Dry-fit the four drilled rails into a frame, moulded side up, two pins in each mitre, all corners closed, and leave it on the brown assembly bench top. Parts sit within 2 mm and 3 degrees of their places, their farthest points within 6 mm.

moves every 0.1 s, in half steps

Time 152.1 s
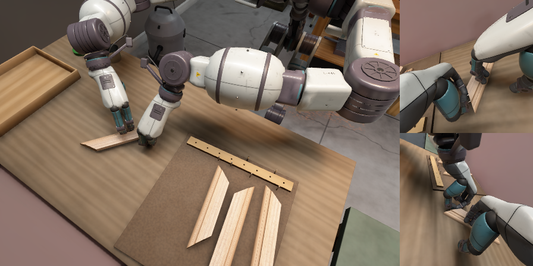C555 R445652369504600496534495406052t521522653i530594655m506594654e435623503 L466659358486597518537488592000t522450633i528434636m509445580e596596347

L497508495t502495498i501505497m500500499
Ri501510501 Lt500501500i500499500m500501500
Lm500501501
Ri501509501 Lt500502500i500499500
Lt500502500i500499500
Ri500508502 Lt500504500i500497500
Lt501507500i499492499m500500504
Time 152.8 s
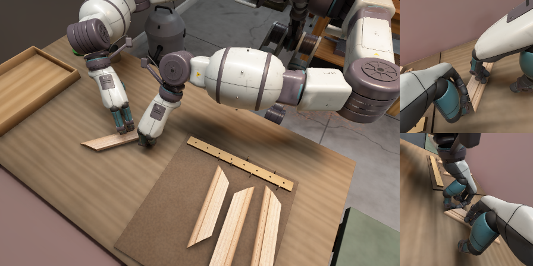C555 R445652369504600496534495406053t521522653i530595654m506594654e435623503 L466659358487597518537488592000t521453633i527430636m509445580e596596347

Lt502507500m500500507
Lt502506501m500500507
Lt502505501m500500507
Ri501509502 Lt502504501m500500506
Li500501500
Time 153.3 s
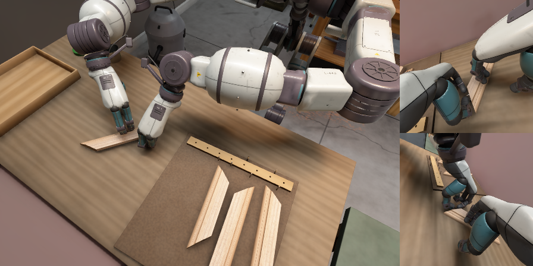C555 R445652369504600496534495406052t521522653i530594654m506594654e435623503 L466659358487597518537488592004t524459632i527424635m509446591e596596347

Lm500500503
Lt501502502
hold
hold
L501510493
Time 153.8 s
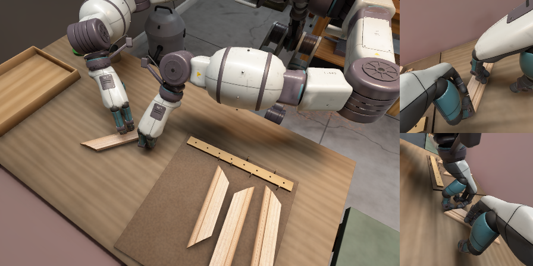C555 R445652369504600496534495406052t521522653i530594655m506594654e435623503 L466659358487597518537488592005t525460633i527425635m509446593e596596347

L506510490
L511510487t500500501e515496494
Ri501508502 L513510486e521494493
L513508491t499499500e521496493
L512510498t499498499e515500494
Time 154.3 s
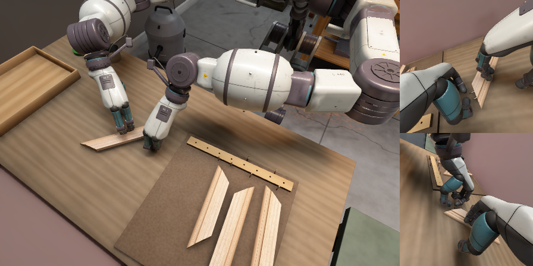C555 R445652368504600496534495406052t521522653i530594655m506594654e435623503 L470659357486597518537488592005t525460634i527425635m509446593e600595346

L509512504502500499500e507502496
L504512511e504502498
L501508511e500498500
L500508509
L496508505
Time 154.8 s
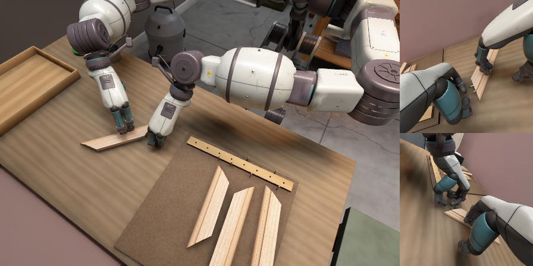C555 R445652369504600496534495406052t521522653i530594655m506594654e435623503 L473660361486597518537488592004t524459633i527425635m509446593e602595345

Ri501509501 L491510500
L487508498
L487508498
L487508498
L491508496
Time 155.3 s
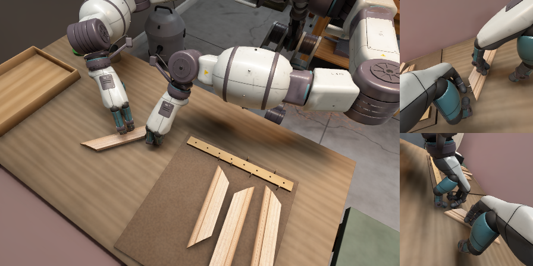C555 R445652369504600496534495406052t521522653i530595654m506594654e435623503 L471660362486597519537488592004t524459633i527425635m509446593e600596346

L493508495
Li500500501
Ri501508502
hold
Li500499500
L494508494
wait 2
L493508495
L488508495
L486508496
L486508496
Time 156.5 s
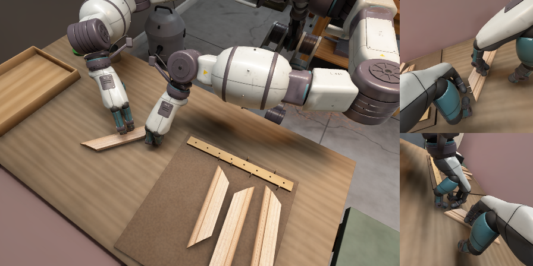C555 R445652368504600496534495406052t521522653i530594654m506594654e435623503 L471660361486597518536488592003t524459633i527425635m509446593e599596346

L486508496
L486508499
L486508499
L484510500
Ri501510502 Li500499501
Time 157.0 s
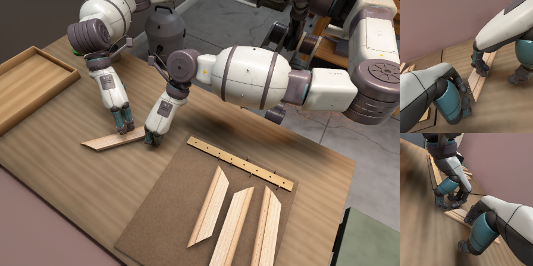C555 R445652368504600496534495406052t521522653i530594654m506594654e435623503 L470659361486597518536488593003t524459633i527425634m509446593e599596346

hold
Ri502510502
hold
Li500498502
Li499497503
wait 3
L495514496i499497502
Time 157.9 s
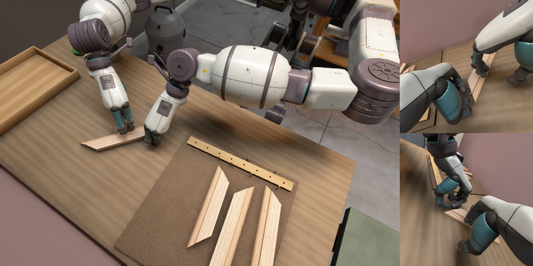C555 R445652368504600496534495406052t521522653i530594655m506594654e435623503 L470659362485597518536488593003t524459633i527426635m509446593e599596346

L501512493
L507514487
L509512484
L506510485i500499500e511496496
Li500500499e500494500
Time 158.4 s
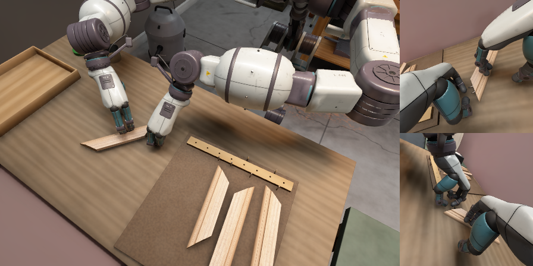C555 R445652369504600496534495406053t521522653i530595655m506594654e435623503 L472659360486597518537488592004t524459633i526423637m509446593e601596345

hold
Li500501499
Ri501508501
hold
Ri500508501 Li500501500
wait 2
L491510496
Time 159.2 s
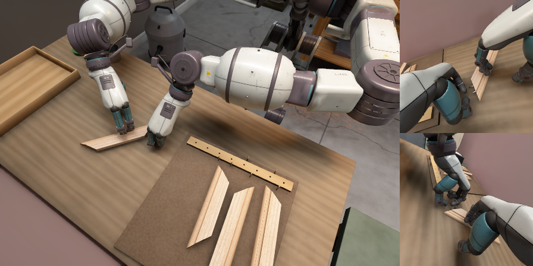C555 R445652369504600496534495406052t521522653i530594654m506594654e435623503 L472659360486597518537488592004t524459633i526424636m509446593e601595345

Ri501508502 L489512497
L486512496
L486512496
L487512498
L487512498
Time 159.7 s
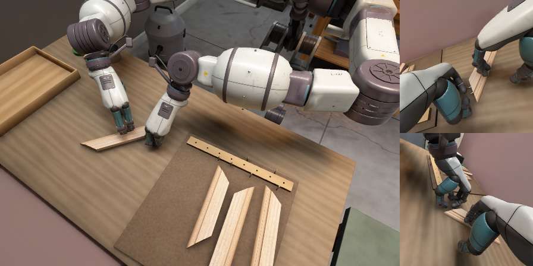C555 R445652368504600496534495406052t521522653i530594654m506594654e435623503 L471660361486597518537488592003t524459633i527425635m509446593e600596346

L487512498
L487510498
L486510499i500498501
L484510500
hold
Ri502509503
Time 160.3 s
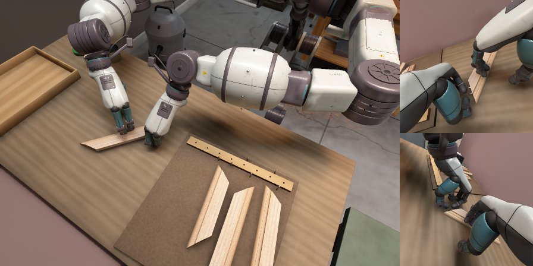C555 R445652368504600496534495406052t521522653i529593654m505594654e435623503 L470660361486597518536488593003t524459633i527425635m509446593e599596346

L486512499
hold
Ri502510502
Li500498502
Ri502511501
Li500497502
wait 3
Ri502510501 L484510500
L482510501
hold
L482512501
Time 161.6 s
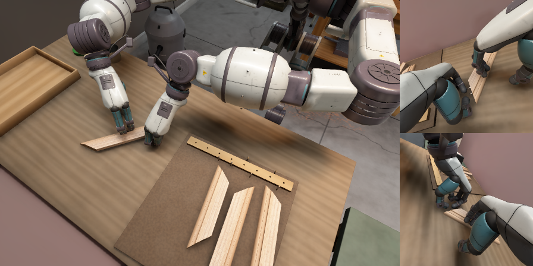C555 R445652368503600496534495406052t521522653i530594655m505594654e435623503 L470660361486597518536488593003t524459633i527425635m509446593e599596346

L479512500
hold
Li500498502
Ri502515502
hold
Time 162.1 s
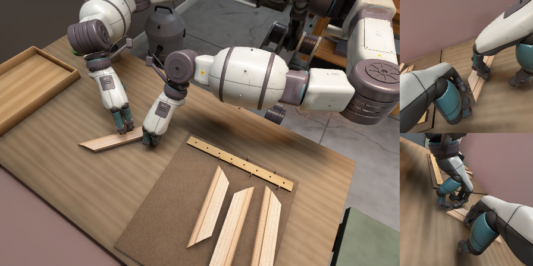C555 R445653369503600497534497406050t521522653i530590654m505593654e435623503 L469660361486597518536488593004t524459633i526424636m509446593e598596347

Ri502516501m501503501
Ri502517501 Li500499501
Ri502518501
Ri502518502m500504502
Ri502519502
Li500499500
Ri502520502m500505502
Li500500501
Ri501521502 Li500500501
Rm500505502 L489512501
Ri501522502
Rm500505502 L488512502i500501500
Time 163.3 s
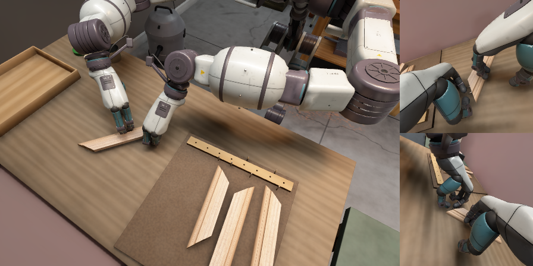C555 R445653369502600498534497406051t521522653i530592654m506593654e435623503 L469660361486597518536488593004t524459633i526424636m509446593e598596347

hold
Ri502523501 L485512501
Rm500505501
Rm500506501
Ri502524501
hold
Ri502525501
hold
hold
Ri502526500
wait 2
Ri502526500 L482514501
Ri502527500
L481514503
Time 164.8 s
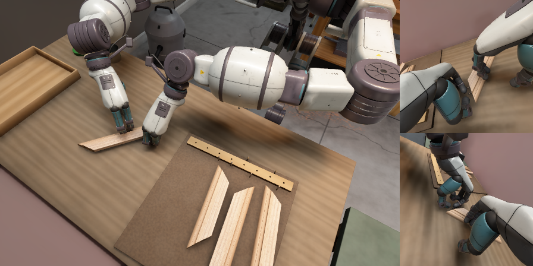C555 R445653370503600498534497406052t521522653i530593655m506595655e435623503 L468660361485597518535488593003t524459633i527426635m509446593e597596347

L481514506
hold
Ri502528499 L480514504i500499502
Rm500504501
Ri503528499
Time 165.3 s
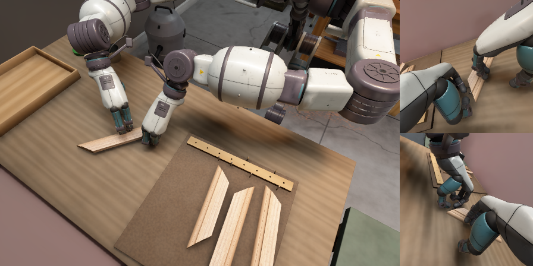C555 R444653369502600498534497406053t521522653i529594654m506596655e435623503 L468659361485597518535488593003t524459633i526425635m509446593e597596347

hold
Ri504527500 L484516504
Rm500502501
Li500500501
Ri505526500
hold
Ri505526501m500501501
Ri505525501
Rm500501500
R504546495 L486516503
R501536497i506525500m500500499 L489516501e496498502
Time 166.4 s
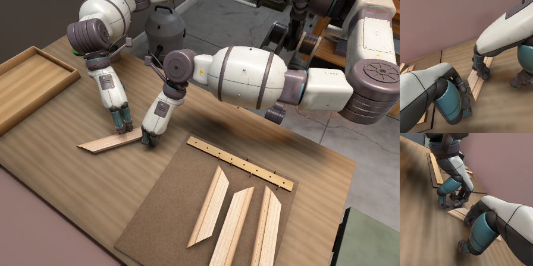C555 R444653370502600498534497406054t521522653i529595655m506596655e435623504 L468659361485597518535488593003t524459633i526425635m509446593e597596347

R499524498m500499500 L496514500e498494501
R499514498m500498500 L502510499
R503500496i503520500 L509506495i500499501
R504488495i502516500 L516500491
R504478495i501507500 L516494491
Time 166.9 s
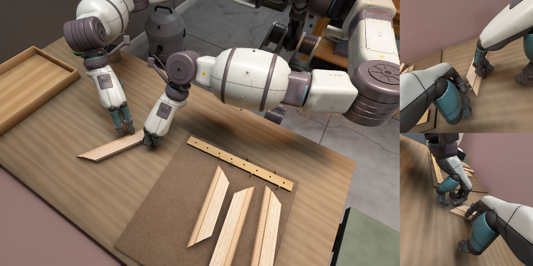C555 R443651370502600502535501406064t521521653i534617656m506594655e435622502 L470660360486597519536488592003t524459633i527425636m509446593e600595346

R501476497i498493500 L514488492
R500484500i496482500 L508488498
Ri497481499 Li500500499
R498502501i498487499
Ri499494499
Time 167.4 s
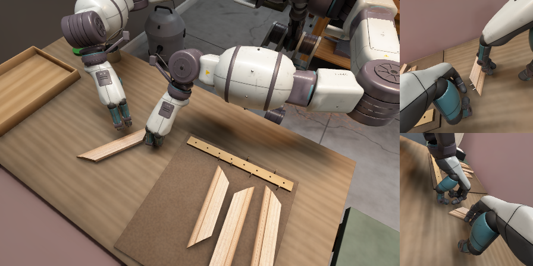C555 R443648370501600503535502406053t521521653i530596655m506594655e435620501 L472658359487597519537487592003t524459633i527425635m509446593e602594345

hold
Ri500499500
hold
L500502500
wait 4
L503500501
L504498503
L504494503
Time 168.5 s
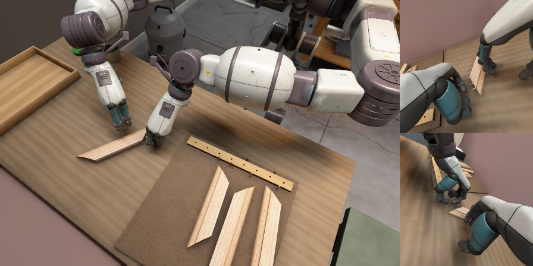C555 R443648370501600503535502406052t521522653i530594655m506594655e434620501 L472658359487597519537487592003t524459633i527425635m509446593e602594345

hold
L501498502
hold
hold
R500486500t500499501i500501500m500501500 L505482497t500501500
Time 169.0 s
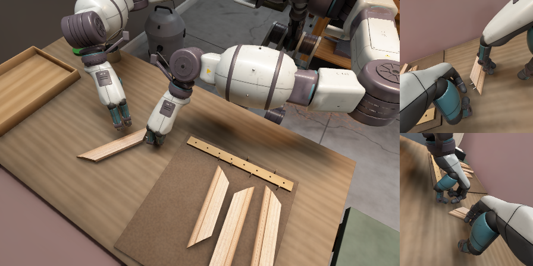C555 R443648370501600503535502406052t521522653i530594655m506594655e434620501 L472657360487597519537487592003t524459633i527425635m509446593e602594345

R500474496t500495501i500505500m500505500 L512462493e512474498
R503472480497496499500t500493500i500507500m500507500 L520440491e525460495
R507482462497490499500 L528428489497502499500
R509492442496486500500 L545430482493508495500
R509500429495484498500t500499500 L562444475485514490500
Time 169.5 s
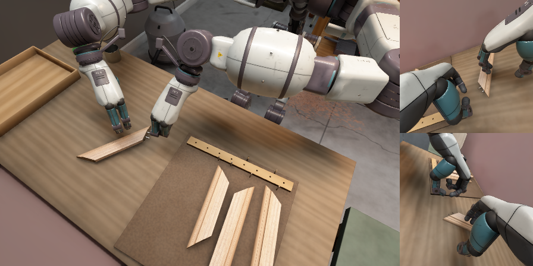C555 R444643365501600501539501408065t521515653i530601655m506601655e436619492 L477644358487598517538489592004t524459633i527425635m509446593e609585344

R509502433495486498500e513502436 L582464471477520487500e567458488
R510500447496488500500e512498450 L595480469471526484500e578458489
R506498465496492500500 L604488468469530481500e582464491
R504498477496496500500 L604490468468530479500e586466494
R500502488498498501500 L604492468468530479500e591474496
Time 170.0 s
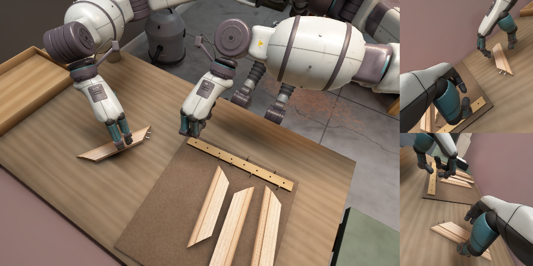C555 R446643350503600497549496413066t521514653i530601655m506601655e439619480 L505636348504600491559505581004t524460633i527425635m509446593e630575342

L604496468468530479500e595480498
L604494468467528482500e595482503
L604492468467528482500e601484506
L606494469469530481500e604492511
L605496467468530479500e611496515
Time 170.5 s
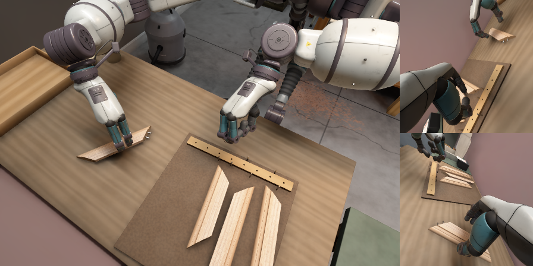C555 R446643349502600497550496413066t521514653i530601655m506601655e439620479 L533634339514590459580515559004t524460633i527425635m509446593e657571343

L605496467469528481500e614504520
R500500500 L602496469470528482500e615512526
L588498472473524483500e607514525
L572498477479520486500e588512527
L549498485485514490500e562512521
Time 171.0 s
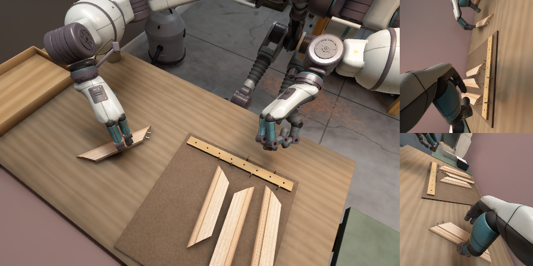C555 R447643349502600497550496413066t521514653i530601655m506601655e439619479 L556632331514575435592514536004t524460633i527425635m509446593e685574350

L531500490490508494500e542512514
L515500494
L504500498499500498500
hold
hold
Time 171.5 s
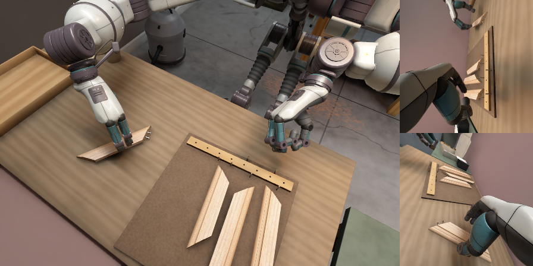C555 R446643349502600497550496413066t521514653i530601655m506601655e439619479 L562632329513570430595512530004t524460633i527425635m509446593e691575352

hold
hold
hold
R500518500
R499538503
R499552503
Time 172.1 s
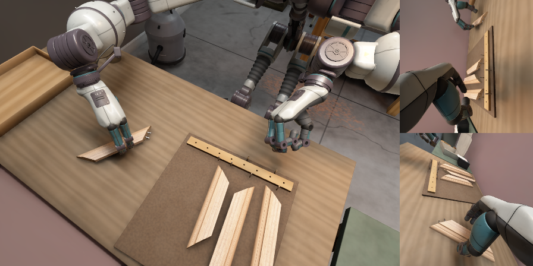C555 R446647350502600497550496413066t521514653i530601655m506601655e439621480 L562632329513570430595512530004t524460633i527425635m509446593e691575352

R498550501
R500538500
R500522500
hold
hold
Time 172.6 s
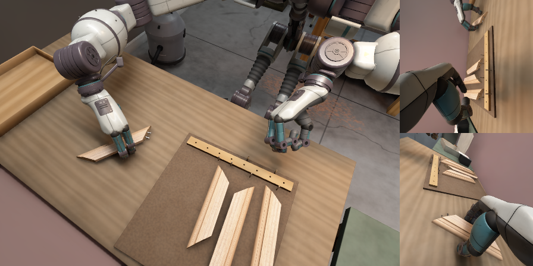C555 R446655350502600497550496413066t521514653i530601655m506601655e439625481 L562632329513570430595512530004t524460633i527425635m509446593e691575352

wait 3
R502502499498502501500t500504500i500497500m500496500
R503502496498504501500t500505500i500495500m500495500
Ri500495500m500495500
Rt500505500i500495500m500494500
Rt500504500i500495500m500494500
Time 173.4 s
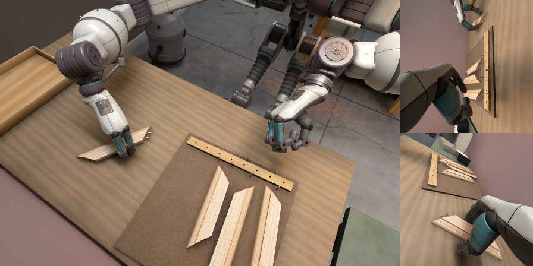C555 R446655349501600497548496412058t521518653i530596655m506595655e439625481 L562632329513570430595512530004t524460633i527425635m509446593e691575352

Rt500504500i500495500m500494500
Rt500505500i500494500m500494500
Ri500494500m500494500
Rt500505500i500494500m500494500
Rt500505500i500494500m500494500
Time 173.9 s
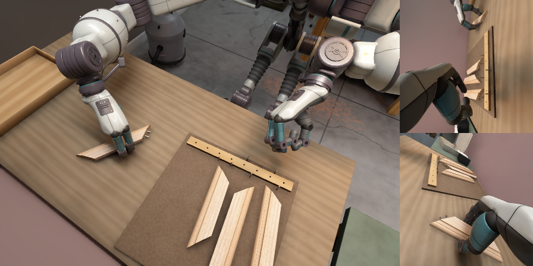C555 R446655349501600497548496412046t521521653i530588655m506587655e439625481 L562632329513570430595512530004t524460633i527425635m509446593e691575352

Rt500501500i500494500m500499500
Rt500502500i500499500m500498500
Rt501507499i500497499m500497499
Rt501513498i500495498m500495498
R500502500t501516498i500492498m500495498
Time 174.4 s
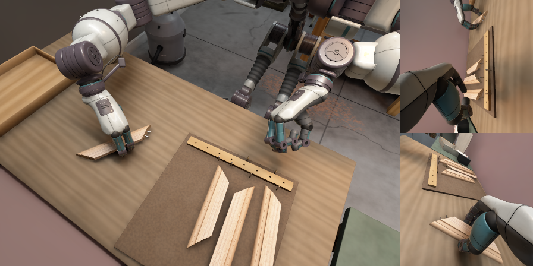C555 R446655349501600497548496412041t521522653i530584654m506584655e439625481 L562632329513570430595512530004t524460633i527425635m509446593e691575352

Rm500495498
Rt501516497i500491498m500494498
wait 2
R504502507500504500500
R510504515500508500500e493496524
R517504527499514498500
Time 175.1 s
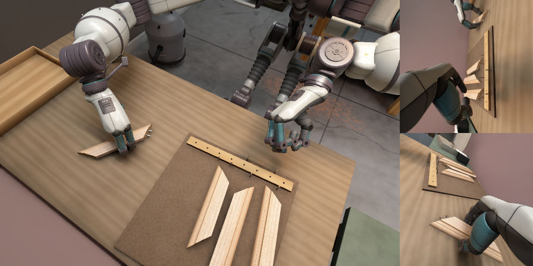C555 R448655351501600497545497411041t521523653i530584654m506585655e439625483 L562632329513570430595512530004t524460633i527425635m509446593e691575352

R522504540499520498500
R528504551500528500500
R535504560500532500500
R541504571500536500500
R545504578499540498500e490486590
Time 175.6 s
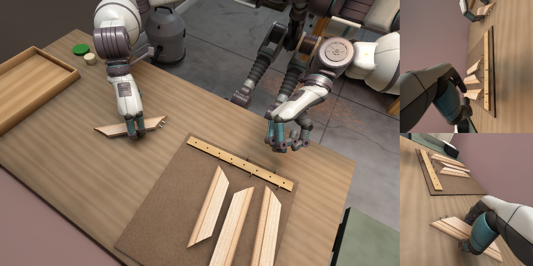C555 R456655366500600496518497402041t520523653i530584654m506585655e435624501 L562632329513570430595512530004t524460633i527425635m509446593e691575352

R546504580499542498500e493484586
R546504580499542498500e497484577
R544504581500542500500
R544504581500544500500
R544504581500544500500
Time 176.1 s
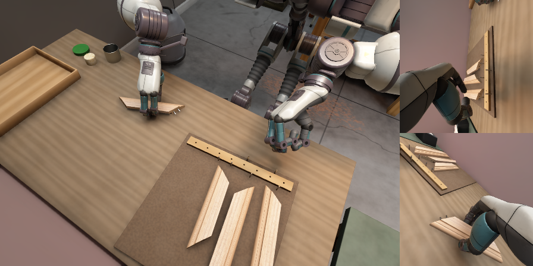C555 R468655387499600496480496402041t521523653i530584655m506585655e434621521 L562632329513570430595512530004t524460633i527425635m509446593e691575352

R543504579502542499500
R539504572502538499500
R532504562500534500500
R526504552500528500500
R521504543500522500500e502492512
